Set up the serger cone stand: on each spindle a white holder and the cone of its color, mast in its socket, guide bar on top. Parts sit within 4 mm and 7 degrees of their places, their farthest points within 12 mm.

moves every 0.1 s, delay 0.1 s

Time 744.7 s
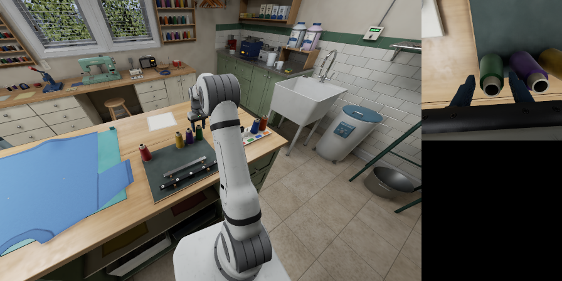C543 R483641423499600500415499448055e508545342

R500499500499500500495
hold
hold
R500500500501500500495
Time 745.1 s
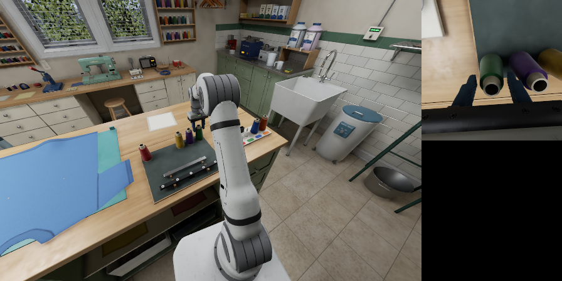C543 R483641423499600499415499448050e508546342

hold
R500500500500500500495
hold
R500500500500500500495
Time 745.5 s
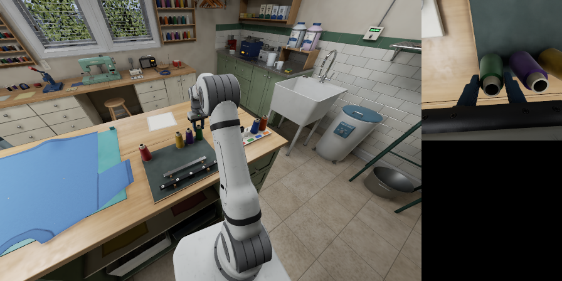C543 R483641423499600499415499448040e508545342

hold
hold
R501498500500500500505
R503492500
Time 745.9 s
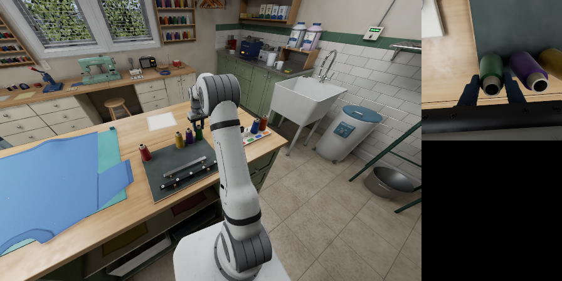C543 R483641423499600500415499448039e508545342

R508484500
R521478501
R534475502
R544478503
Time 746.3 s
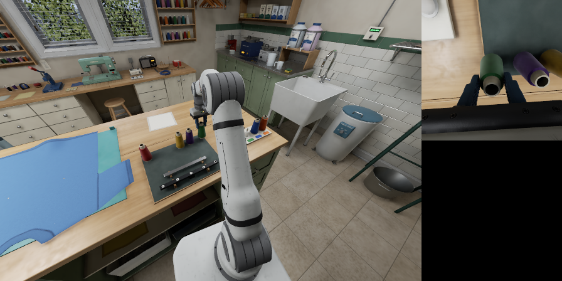C543 R489634424499600500415499448039e510543340

R548482503
R550486503
R551487503
R551487503
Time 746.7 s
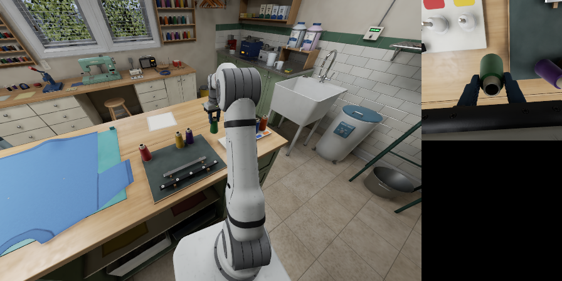C543 R509626426499600500415499448039e519540338

R551487504
R551487503
R551487503
R551487503
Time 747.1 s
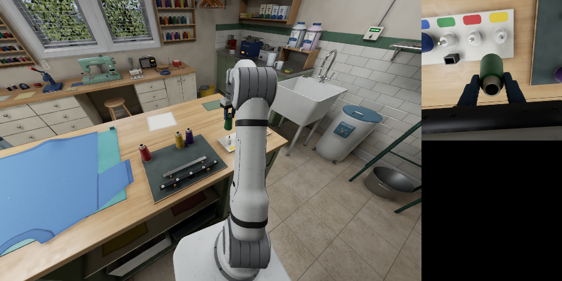C543 R531621427499600500415499448039e528540337

R550488504
R549491503
R545494503
R533499502
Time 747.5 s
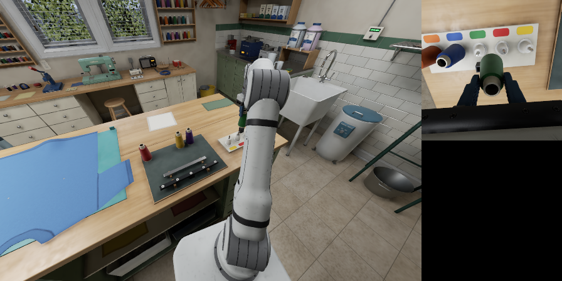C543 R552617429498600500415499448039e536541339

R520504501
R508504500
R502501500
hold
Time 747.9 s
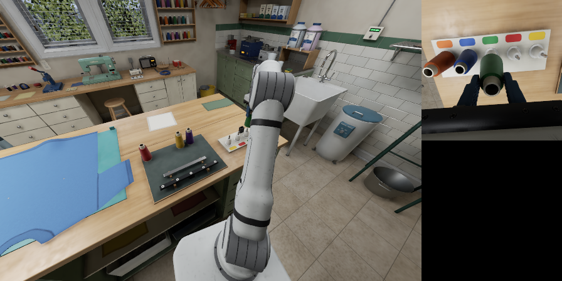C543 R559618430499600500415499448039e541543340

hold
R500509500
R499519500
R499528500
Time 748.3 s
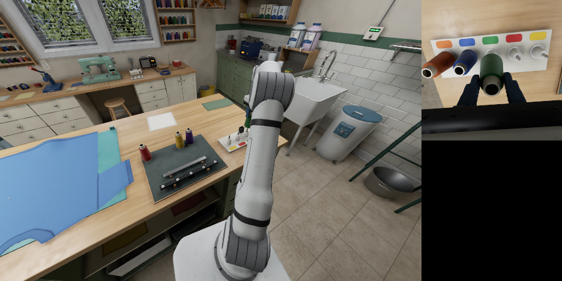C543 R559620430499600500415499448039e541543340

R500532500
R500531500
R500528500
R500521500
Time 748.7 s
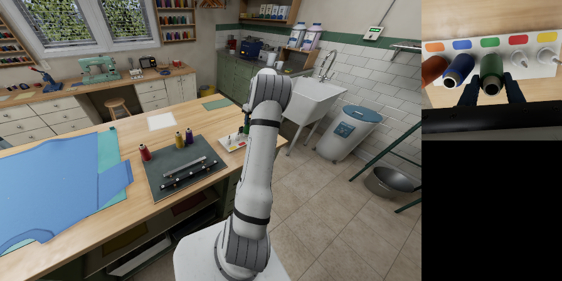C543 R559633430499600500415499448039e541546343

R500514499
R500506500
R500501500
hold
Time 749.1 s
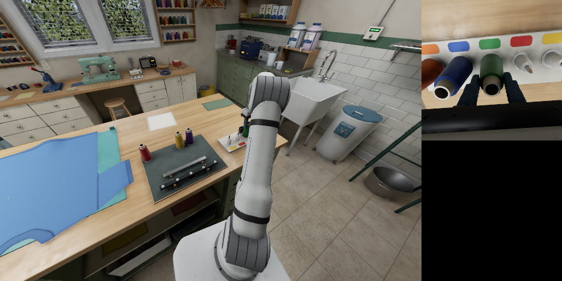C543 R559638430499600500415499448039e542547345

hold
R500500500500500500516
hold
hold
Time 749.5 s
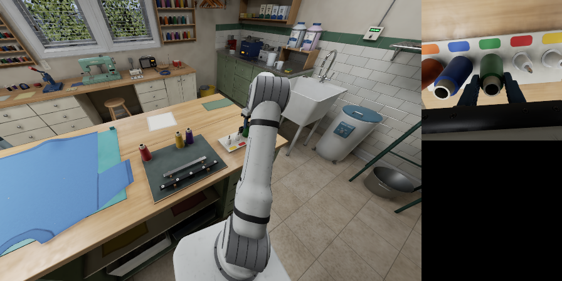C543 R559638430499600500415499448042e542547345

hold
hold
hold
R500494500
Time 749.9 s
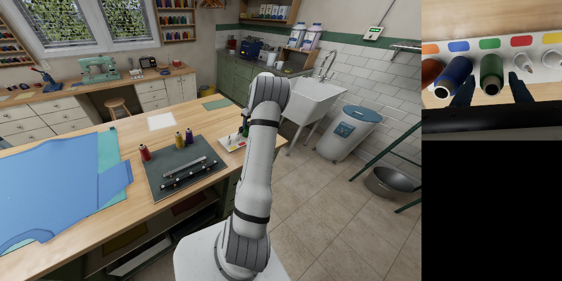C543 R559639430499600500415499448055e542547345

R500484500
R496473498
R488465495
R475469492
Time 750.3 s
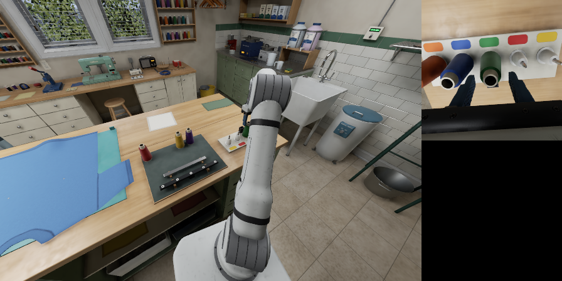C543 R558631429499600500415499448055e541545343

R460481487
R450494484
R445499483
R444500482
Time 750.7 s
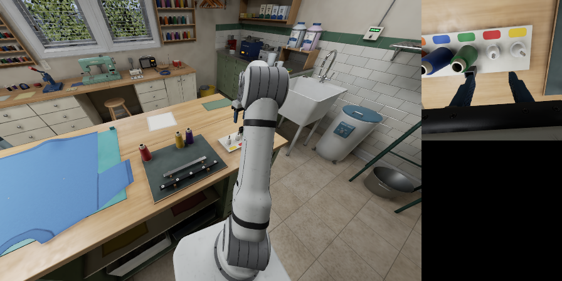C543 R541624424499600500415499448055e534539336

R444500482
R445500482
R445501482
R445501482
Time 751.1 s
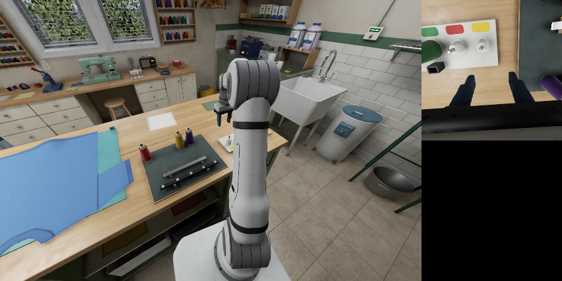C543 R517624416499600500415499448055e525534329

R444500482
R445500483
R445500483500500500500
R445501482
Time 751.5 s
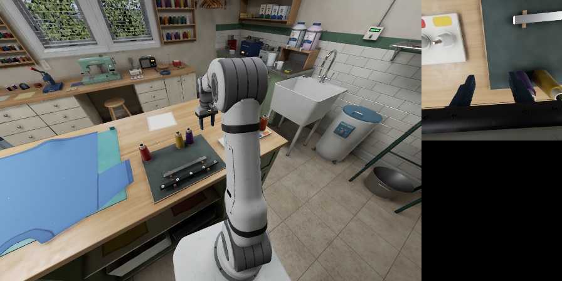C543 R494624408500600500415499448055e516532324

R444501482
R445501482
R445501483
R445500482
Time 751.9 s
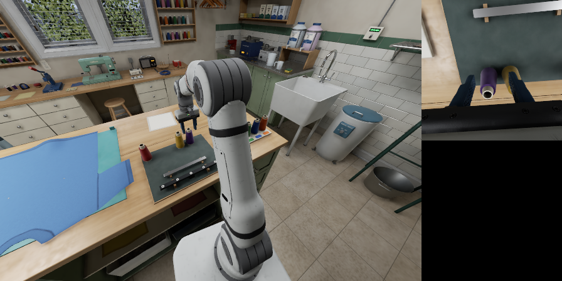C543 R470625400500600500415500448055e508532322

R444500482
R444500482
R445501483
R445501483
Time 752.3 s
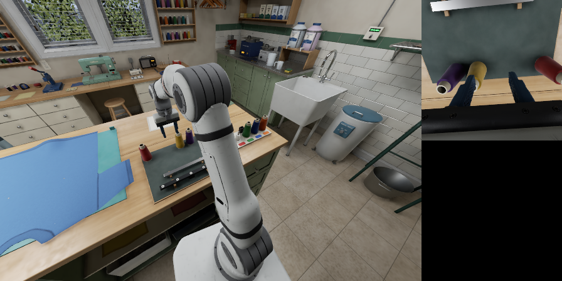C543 R446625392500600500415500448055e498534321

R445501482
R446502482
R448504483
R456507487
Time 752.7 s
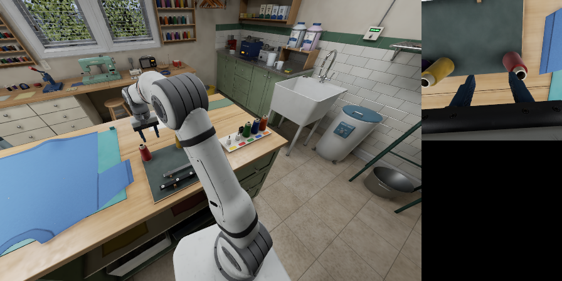C543 R423626384500600499415500448055e487539321

R470510491
R485508495
R495504498
hold
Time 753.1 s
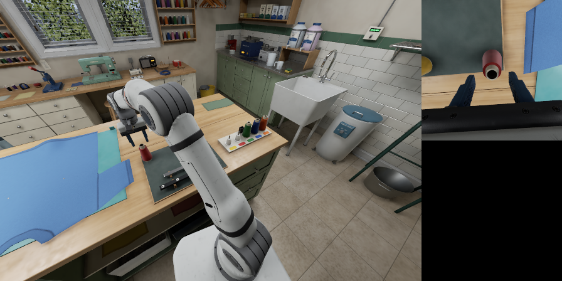C543 R412629380500600499415500448055e479544321

hold
hold
R501506500
R501513500
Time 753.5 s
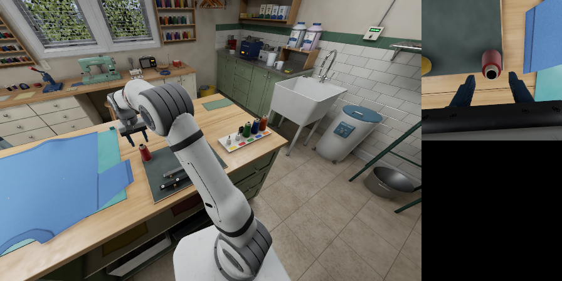C543 R412629381500600499415499448055e479544321

R501520500
R500521500
R500519500
R500515499
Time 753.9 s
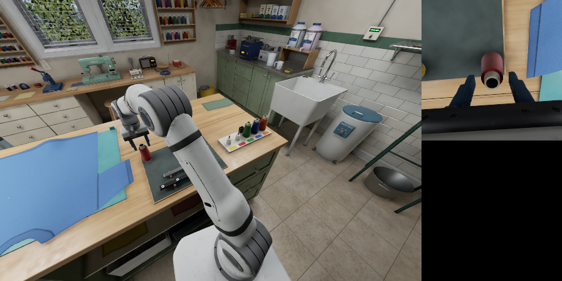C543 R412637381500600499415499448055e477546323

R500508499
hold
hold
R501500500500500500495
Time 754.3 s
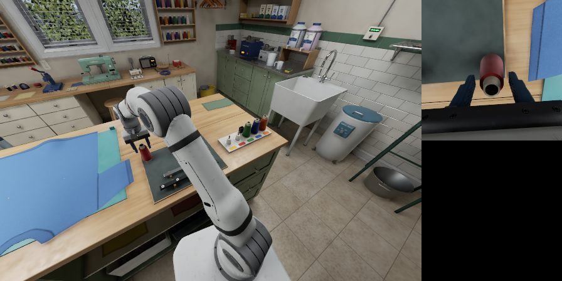C543 R412640380500600499415499448055e477546323

hold
hold
hold
R500499500500500500495
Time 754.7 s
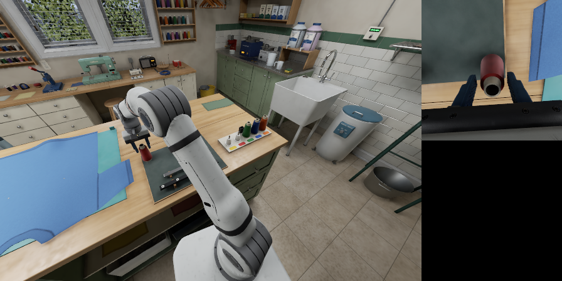C543 R413641380500600499415499448050e477546323

hold
R500500500500500500495
hold
R500500500500500500495
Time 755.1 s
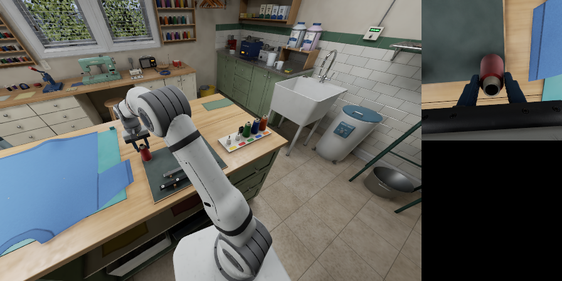C543 R412640380500600499415499448040e477546323

R500500500
R500498500500500500495
R501490500
R504480501
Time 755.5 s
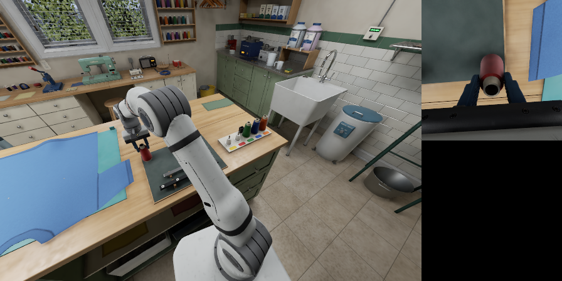C543 R413640380500600499415499448039e477546323

R513468504
R523460507
R535462509
R543468512
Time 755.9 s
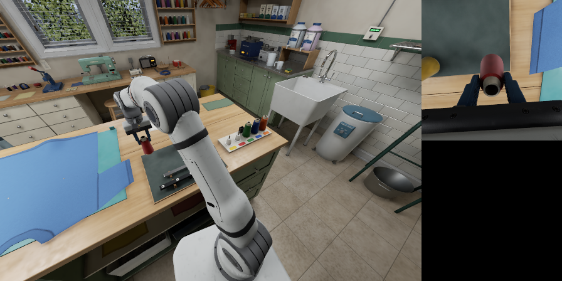C543 R419626383499600499415499448039e482542321

R548476514
R551482515
R553486515
R553489515
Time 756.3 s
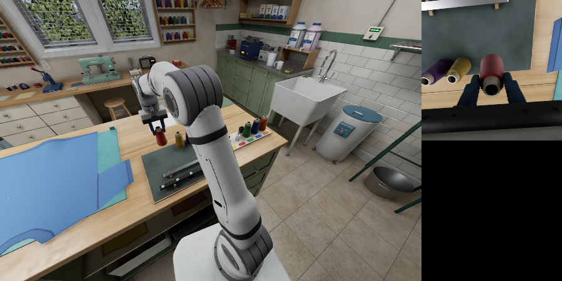C543 R440617389499600499415499448039e494535319

R554492515
R554495515
R554496516
R554497516
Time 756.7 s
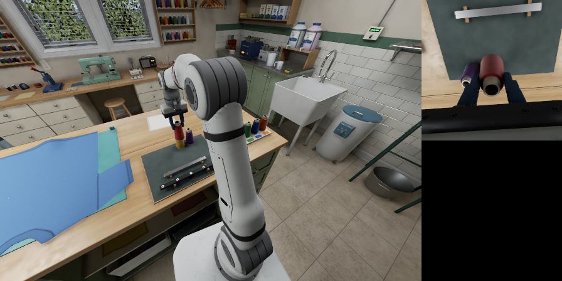C543 R463614396499600499415499448039e505531317

R554499515
R554500515
R554499515
R554499515
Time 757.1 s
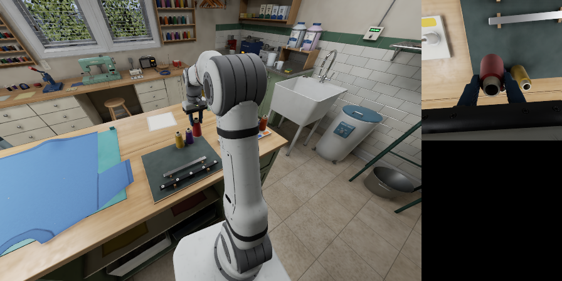C543 R486614403499600499415499448039e513529318

R554500515
R554500516
R554500516
R554500515
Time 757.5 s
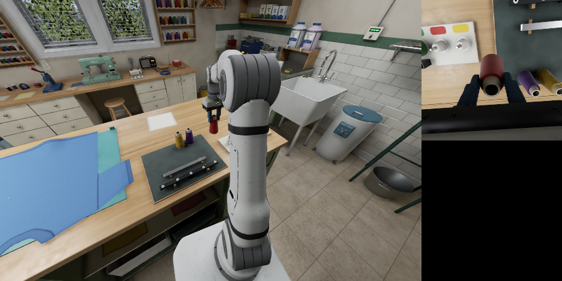C543 R509613410499600499415499448039e520530321

R554501515
R554500515
R552502515
R547505513
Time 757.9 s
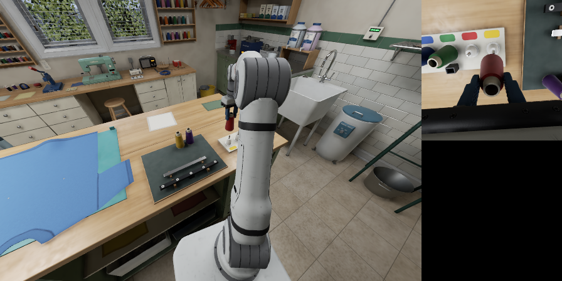C543 R531614417499600499415499448039e528532326

R534508510
R521509506
R509506502
R503502501
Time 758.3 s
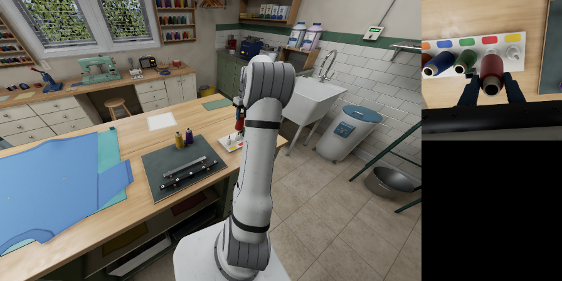C543 R544617421499600500415499448039e534536331

R500500500
hold
R499501499
R499508499500501500500
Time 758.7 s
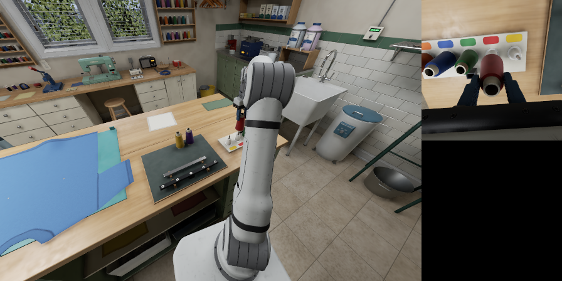C543 R545618421499600500415499448039e534536331

R499518499
R499527499
R500532500
R500532500
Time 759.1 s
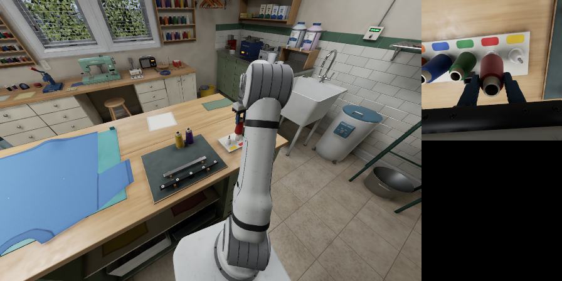C543 R544626420499600500414499449039e534537333

R500528500
R500520499
R500514499
R500506500
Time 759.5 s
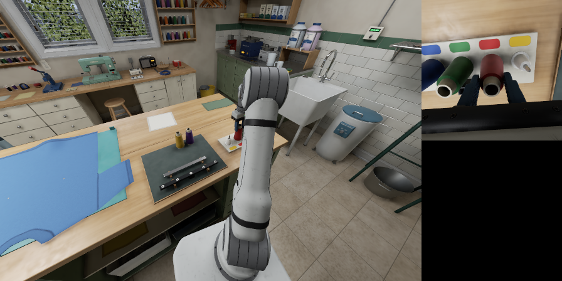C543 R544637420499600500414499449039e534539336

hold
R500500500
hold
R500500500500500500516
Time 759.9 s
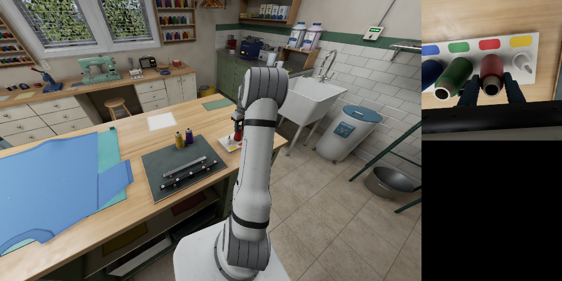C543 R544638420500600500414499449039e534540337

hold
hold
hold
hold
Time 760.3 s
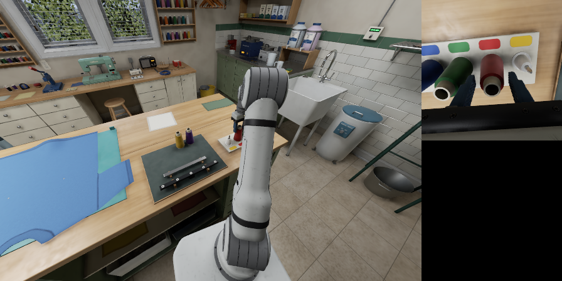C543 R544638420500600500414499449055e534540337

hold
R500498499
R500490499
R499479500
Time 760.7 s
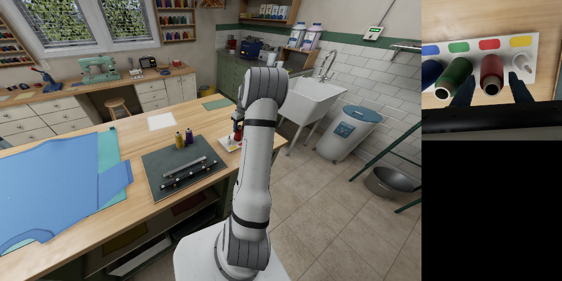C543 R544638420500600500414499449055e534540337

R493469499
R483465497
R467475495
R453488494
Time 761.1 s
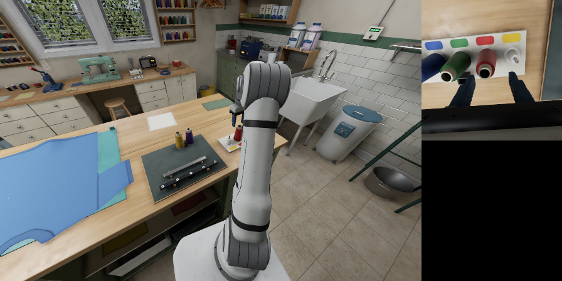C543 R539625420500600500414500449055e532537333

R445497493
R444500492
R444501491
R443501492
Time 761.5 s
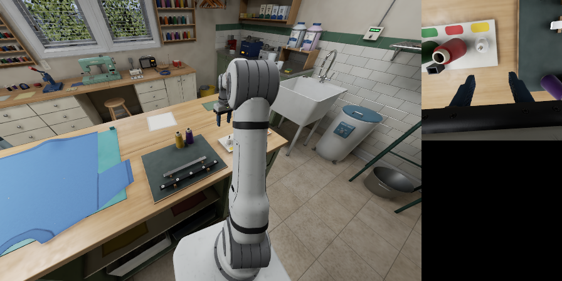C543 R516624416500600500414500449055e524534329

R443501492
R443502492
R444501492
R444501492
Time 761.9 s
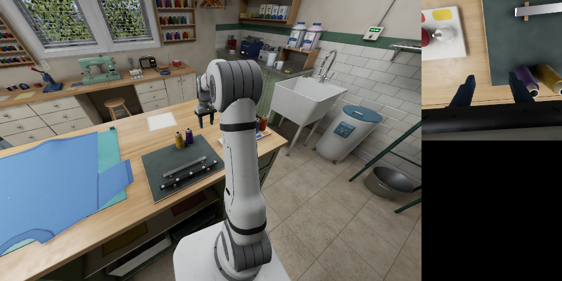C543 R492625412500600500414500449055e515534328

R443501492
R443502492
R445504492
R450506493
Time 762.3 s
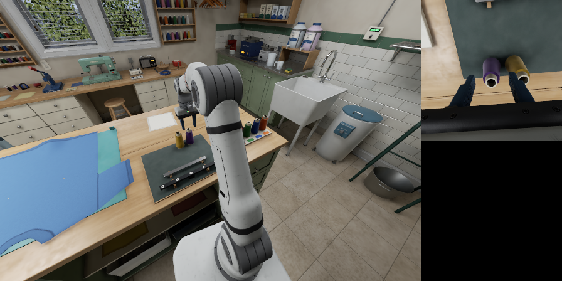C543 R468625408500600500414500449055e506536328

R464509495
R478510497
R490506498
hold
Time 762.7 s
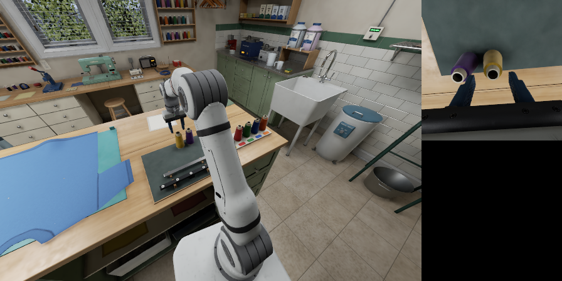C543 R454629406500600499414500449055e498540330

hold
hold
R501507500
R501514500500499501500
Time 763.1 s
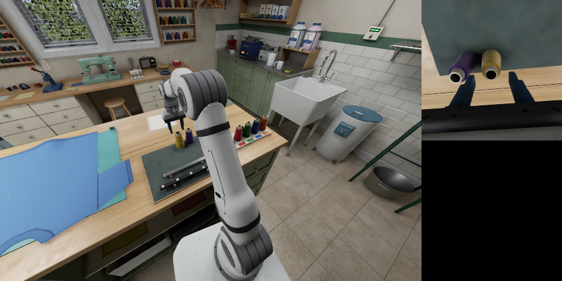C543 R454629406500600499414499449055e498540330

R501519501
R501521501
R501520500
R501515500
